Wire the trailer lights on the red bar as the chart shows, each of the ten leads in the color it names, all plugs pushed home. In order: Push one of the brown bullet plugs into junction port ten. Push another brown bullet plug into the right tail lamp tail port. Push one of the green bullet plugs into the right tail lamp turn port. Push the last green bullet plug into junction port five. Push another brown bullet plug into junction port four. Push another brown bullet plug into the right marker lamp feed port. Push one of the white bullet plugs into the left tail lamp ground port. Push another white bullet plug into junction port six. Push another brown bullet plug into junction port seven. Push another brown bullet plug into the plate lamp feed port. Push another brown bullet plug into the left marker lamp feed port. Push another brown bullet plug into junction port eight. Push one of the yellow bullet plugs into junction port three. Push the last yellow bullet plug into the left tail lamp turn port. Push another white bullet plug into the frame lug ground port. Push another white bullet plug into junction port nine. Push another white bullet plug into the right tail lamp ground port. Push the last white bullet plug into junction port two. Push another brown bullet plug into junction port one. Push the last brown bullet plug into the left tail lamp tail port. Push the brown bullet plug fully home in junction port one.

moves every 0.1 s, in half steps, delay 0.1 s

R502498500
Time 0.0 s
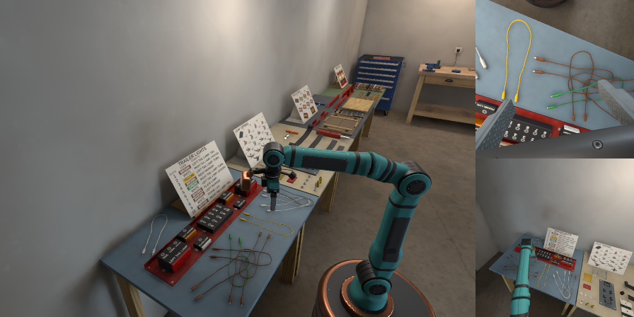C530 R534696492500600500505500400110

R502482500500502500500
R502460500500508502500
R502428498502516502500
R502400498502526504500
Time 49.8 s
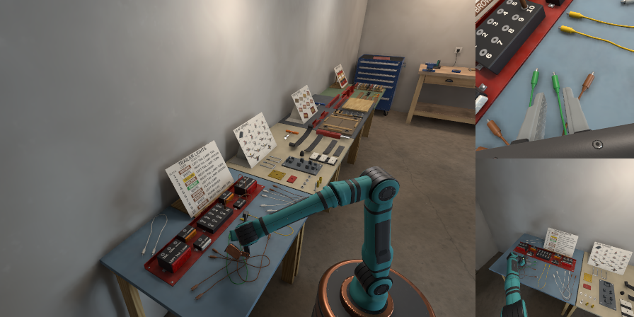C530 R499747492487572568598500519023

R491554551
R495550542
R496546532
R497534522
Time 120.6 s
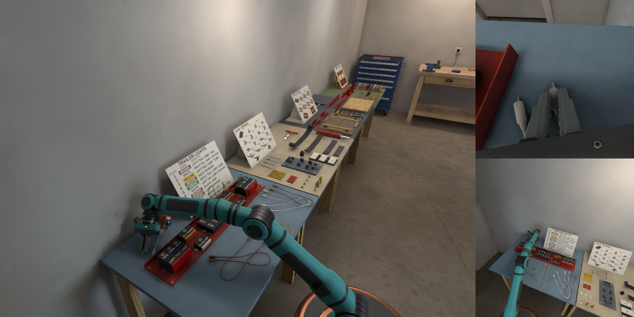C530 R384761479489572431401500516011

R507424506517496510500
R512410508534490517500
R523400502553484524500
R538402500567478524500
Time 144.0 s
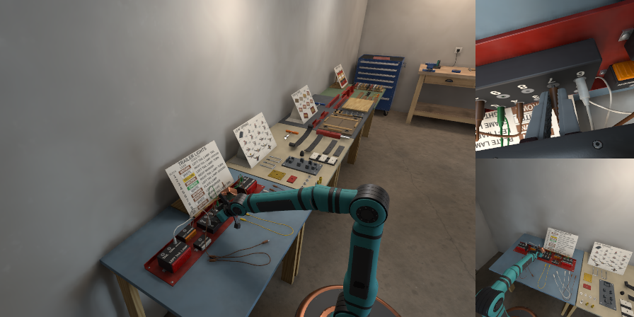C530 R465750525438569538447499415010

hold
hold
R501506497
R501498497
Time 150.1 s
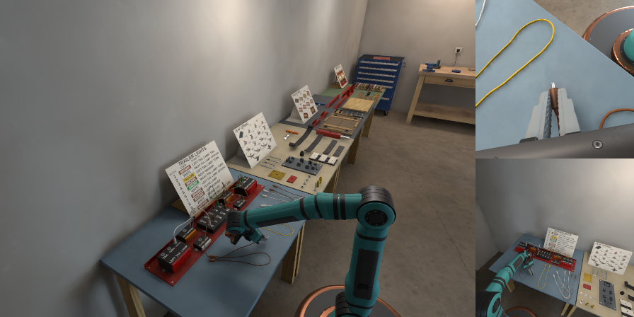C530 R530753495557575533547503412010

R438414484494518571500
R411430483490526576500
R393446482489532574500
R375466480489538565500
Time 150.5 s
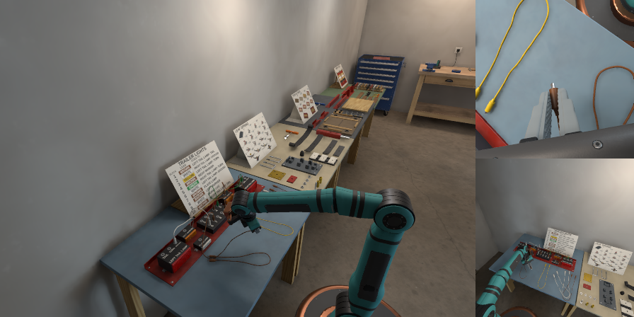C530 R518739492525594525531516406010

R368476478489542557500
R362484479495546552500
R361486479500548550500
R369490544529546549500
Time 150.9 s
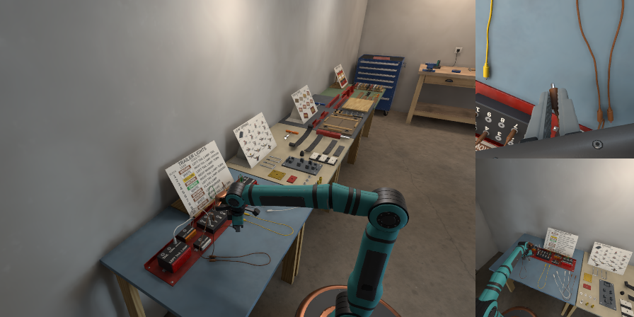C530 R494735489497598518500518402010

R370500482507540564500
R380514490508534574500
R391532499506528578500
R410550508501520575500
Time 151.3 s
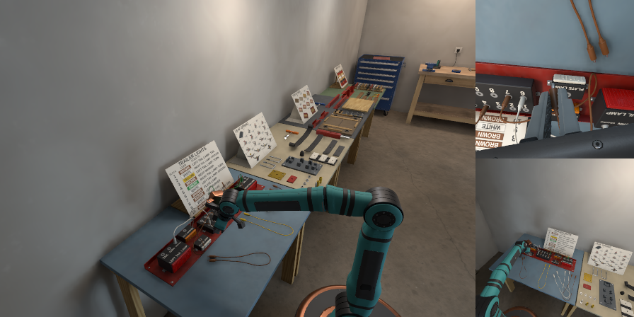C530 R471736487466590526469515406010

R427560513500512567500
R441558520498508549500
R447548520498504531500
R453530521
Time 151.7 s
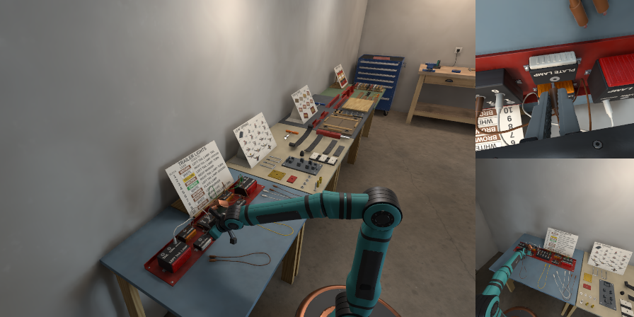C530 R458745490437572530458501409010

R462516517
R479502510
hold
R500496500
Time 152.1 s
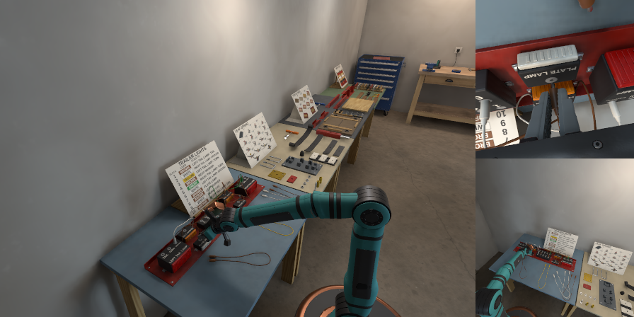C530 R451749492435570529458499409010

hold
hold
R502500500
R502502500502498500500
R502506500
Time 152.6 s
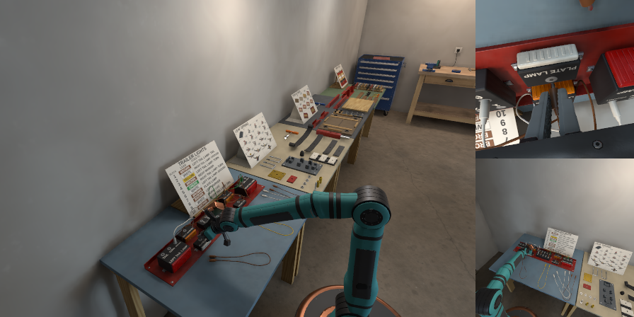C530 R451749492435570529458499409010

R502508500
R502510500
R502512500
R502516500
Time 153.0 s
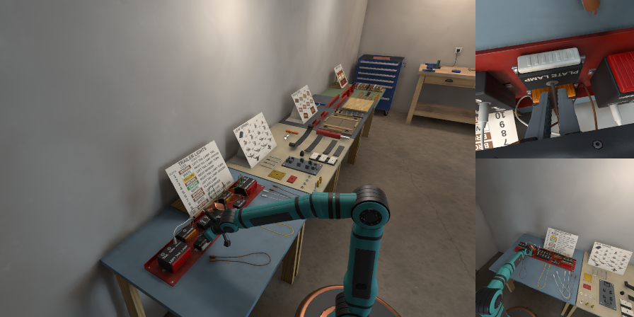C530 R451750493435570529459500409010

R502520498
R502522500
R502522500
hold
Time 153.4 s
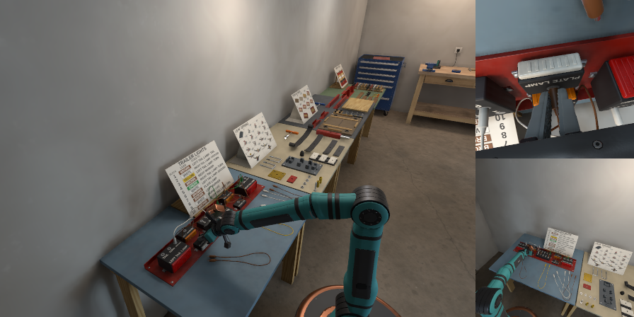C530 R451752493434569530459500409011

R502512500
R502506500
R502498500
R502496500
hold
